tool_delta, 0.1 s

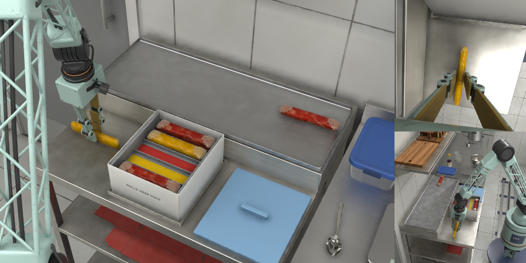R -321 1167 1228, 4 100 7, -48 8 -87, 25. Base. Camera 1209, 0 69 72, 100 0 0

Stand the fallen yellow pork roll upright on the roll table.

R500503501506501500499 B500500500
